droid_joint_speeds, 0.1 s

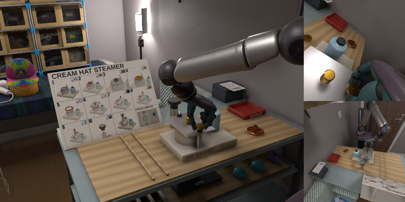R joints -43 28 -18 84 -21 92 128, 477 126 126, 0 0 -100, -17 -99 0, 22, tips 16 28 124, 24 64 125, 6 65 126, -10 40 63, -21 39 57. Torso joints 593. Base. Camera -161 690 586, 79 -47 -40, -52 -85 -2

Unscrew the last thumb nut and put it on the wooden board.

[-0.04, -0.65, 0.21, 0.85, -0.73, -1.22, -1.15, 0.93, 0.000, 0.000, 0.000, 0.000, 0.000, 0.000, 0.000, 0.000, 0.000, 0.000, 0.000, 0.000, 0.000, 0.000, 0.000, 0.000, 0.000, 0.000, 0.00]
